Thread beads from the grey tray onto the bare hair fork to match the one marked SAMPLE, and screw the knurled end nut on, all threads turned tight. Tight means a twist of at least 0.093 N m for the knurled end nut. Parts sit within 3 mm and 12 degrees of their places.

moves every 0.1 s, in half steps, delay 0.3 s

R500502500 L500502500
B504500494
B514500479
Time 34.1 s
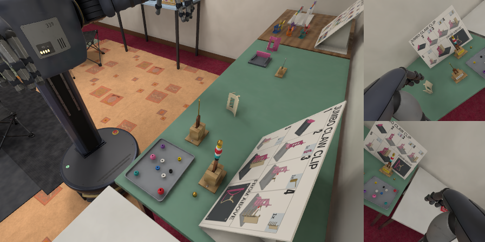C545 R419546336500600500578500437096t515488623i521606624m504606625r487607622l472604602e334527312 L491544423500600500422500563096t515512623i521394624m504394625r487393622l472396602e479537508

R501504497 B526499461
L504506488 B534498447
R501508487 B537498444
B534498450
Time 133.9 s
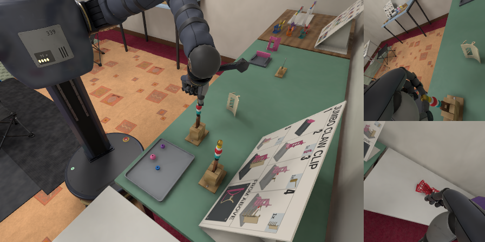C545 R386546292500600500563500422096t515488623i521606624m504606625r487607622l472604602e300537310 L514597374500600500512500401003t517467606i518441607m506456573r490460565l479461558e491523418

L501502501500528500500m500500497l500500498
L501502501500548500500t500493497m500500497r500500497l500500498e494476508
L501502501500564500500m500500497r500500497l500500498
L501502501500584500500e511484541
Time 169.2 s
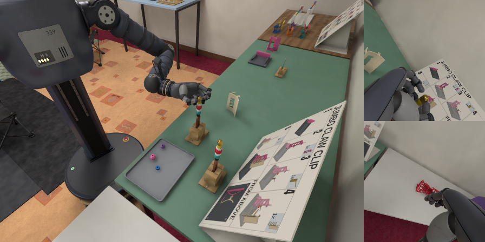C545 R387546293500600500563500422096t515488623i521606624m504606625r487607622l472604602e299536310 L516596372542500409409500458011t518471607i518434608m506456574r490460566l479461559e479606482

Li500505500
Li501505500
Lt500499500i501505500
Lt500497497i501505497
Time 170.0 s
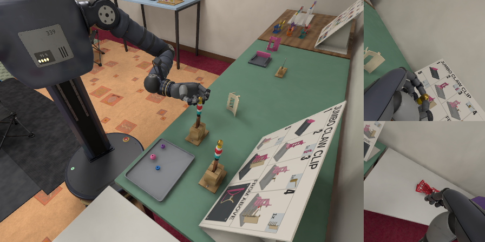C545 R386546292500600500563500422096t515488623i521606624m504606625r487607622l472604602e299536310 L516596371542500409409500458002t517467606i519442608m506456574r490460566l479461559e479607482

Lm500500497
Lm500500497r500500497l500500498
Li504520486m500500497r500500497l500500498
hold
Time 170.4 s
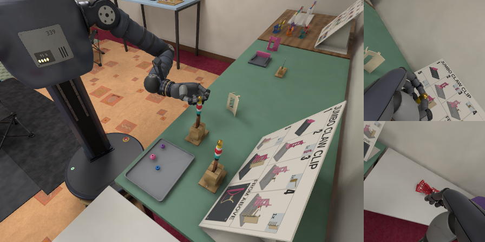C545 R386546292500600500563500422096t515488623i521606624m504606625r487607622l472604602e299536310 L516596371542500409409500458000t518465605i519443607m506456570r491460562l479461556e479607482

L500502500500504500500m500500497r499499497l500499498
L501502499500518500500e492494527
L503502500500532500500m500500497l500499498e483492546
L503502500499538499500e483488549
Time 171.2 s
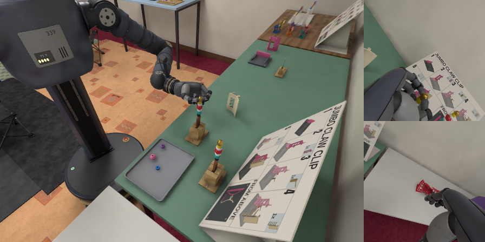C545 R386546293500600500563500422096t515488623i521606624m504606625r487607622l472604602e300537310 L516596371521500402402500479000t518464605i519443608m506456563r490459557l479459551e475605491

L501504501500538500500
L501504501500538500500
L501504499500538500500
L501502499500538500500
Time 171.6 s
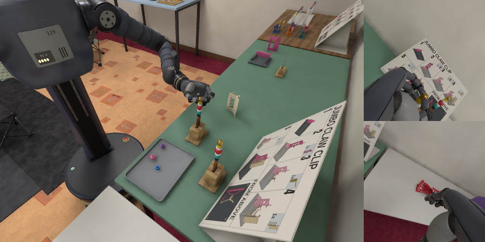C545 R386546293500600500563500422096t515488623i521606624m504606625r487607622l472604602e300537310 L515596370493500400400500507000t518465605i519443608m506455563r490457556l478458551e475601497

L501502499500538500500e530466497
L501502499500538500500
L501502499500538500500
L501502499501538499500
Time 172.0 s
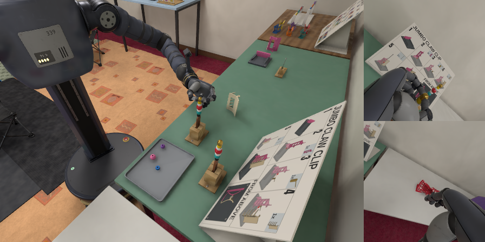C545 R386546293500600500563500422096t515488623i521606624m504606625r487607622l472604602e299537310 L514596371466500406406500534000t518465606i519444607m506455563r490457556l478458551e478597497

L501502499501538499500e542458475
L503502500500538500500
L503502500500538500500e537470463
L501502499500538500500
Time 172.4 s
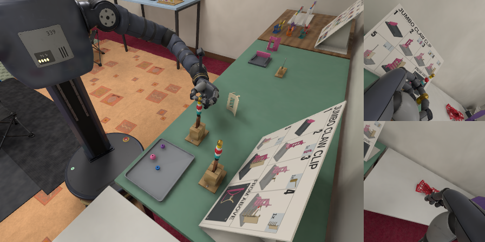C545 R386546293500600500563500422096t515488623i521606624m504606625r487607622l472604602e299537310 L513596371441500419419500559001t518465606i519444607m506455563r490457556l478458551e486590493

L501502499501538499500e530484450
L499502499501538499500
L500502500503534500500
L499502499501520501500
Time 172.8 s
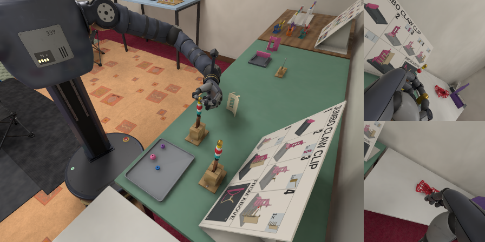C545 R386546293500600500563500422096t515488623i521606624m504606625r487607622l472604602e299536310 L513596371421500438438500579001t518465606i519444607m506455563r490457556l478458551e492586483

L499502499500508500500t503478485i504519487
hold
hold
L501502499500484500500t502485491i503513492
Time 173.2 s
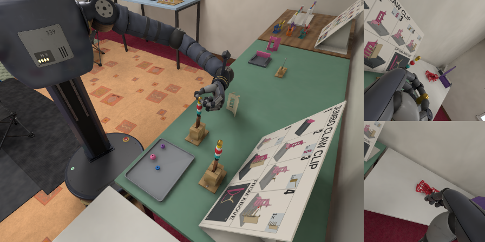C545 R387546292500600500563500422096t515488623i521606624m504606625r487607622l472604602e299536310 L512596372411500454454499589001t518465606i519444607m506455563r490457556l478458551e495587476

L503502500499468499500t500496498i500504498
L500502503499462499500t500501500i500499500e489472562
L500502503500462500500t500502500i500498500
L500502503501462501500t500504500i500497499
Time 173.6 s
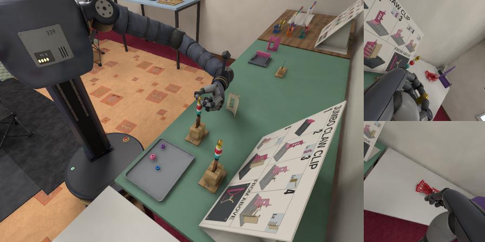C545 R387546292500600500563500422096t515488623i521606624m504606625r487607622l472604602e299536310 L513596371415500448448500585001t518465606i519444607m506455563r490457556l478458551e493586481

L499502501500464500500t500505500i500495499m500500501r500501501l500500501
L499502501500464500500t500506501i499494500m500501506r500502504
L499502501499462501500t499502500r500501503l501502505
L499504501499462501500m500500506r500502506l500501503
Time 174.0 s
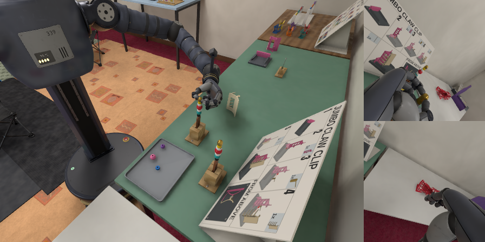C545 R386546292500600500563500422096t515488623i521606624m504606625r487607622l472604602e300537310 L513596371433500426426500567006t518469607i518440607m506455563r490457556l478458551e490582492

L499504501500462500500m500500506r500500504l501502506
L499502501500462500500m500500505r500500504
L499502501500462500500m500501504r500500503l501501504
L499502501500462500500m500500502
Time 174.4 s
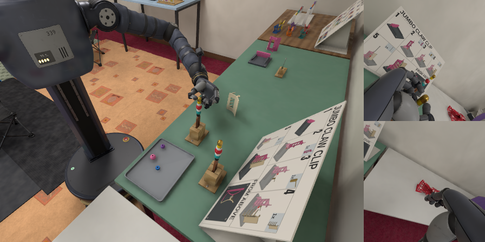C545 R386546293500600500563500422096t515488623i521606624m504606625r487607622l472604602e300537310 L514596371455500411411500545011t517472607i518435607m506456569r490459561l478460555e482591497

L499502501500462500500r500500502
L497504500500462500500r500501501
L499502499497462500500
L499500499497462500500e425572436
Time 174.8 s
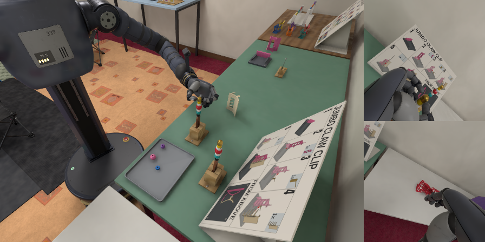C545 R386546293500600500563500422096t515488623i521606624m504606625r487607622l472604602e300537310 L515596371482501402402500518011t517472607i517435607m506457574r490459565l479461559e467610495

L497502500500462500500
L497502500500462500500
L499502499500462500500
L499502499500462500500e430538415
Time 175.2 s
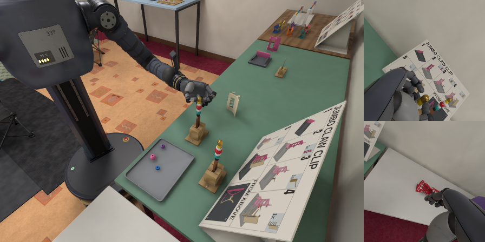C545 R386546292500600500563500422096t515488623i521606624m504606625r487607622l472604602e299536310 L516596371509500400400500491011t517472607i517435607m506457574r490460566l479461560e450626482

L497504497500466500500e448524429
L499502499499478499500
L500502500
hold
